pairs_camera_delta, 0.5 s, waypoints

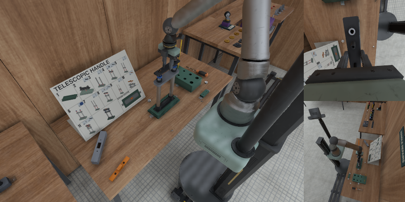R 87 -197 1003, 0 67 74, 72 52 -47, 35. Base. Camera 1633, 0 -67 -74

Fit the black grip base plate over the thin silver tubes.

position x=+0 y=+0 z=+0 grip=+15 | base forward=+0 left=+0 turn_left=+0.0
